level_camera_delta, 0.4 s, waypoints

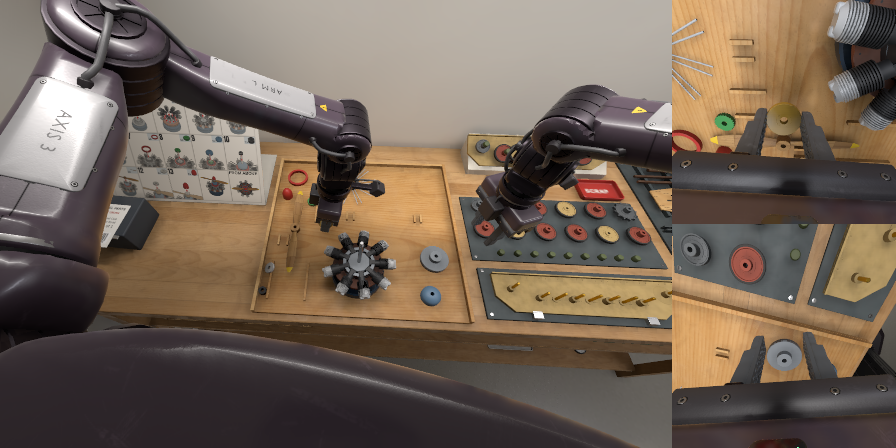R 313 529 314, 0 100 0, 29 1 -96, 40. L -23 582 377, -14 99 6, -13 4 -99, 36. Base. Head 13 58. Camera 651, 0 85 53, 100 0 0

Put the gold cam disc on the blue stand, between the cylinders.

R500500500 L560387406497472484486 B500500500
